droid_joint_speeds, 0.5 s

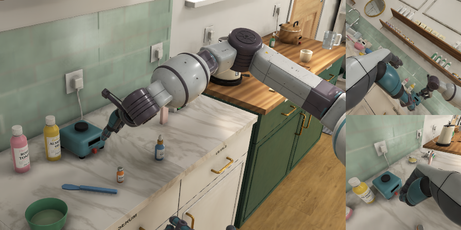R joints -29 132 59 95 64 -97 164, 864 -434 132, 54 -15 -83, -33 -94 -5, 0, tips 21 48 153, 26 64 155, 9 54 91. L joints 49 33 -5 134 61 -35 65, 653 93 218, 20 -98 -4, -93 -18 -33, 119, tips 21 13 152, 30 -130 154, 6 -130 154. Torso joints 291. Camera 838 690 816, -15 -87 -47, -99 13 7

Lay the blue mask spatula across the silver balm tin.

[-0.08, 0.21, 0.02, -0.06, 0.05, 0.02, 0.10, 0.88, -0.002, -0.043, 0.004, -0.007, 0.040, 0.002, 0.000, 0.000, 0.007, 0.00, 0.00, 0.00, 0.00, 0.00, 0.00, 0.00, 0.00, 0.000, 0.000, 0.000, 0.000, 0.000, 0.000, 0.000, 0.000, 0.000, 0.000]
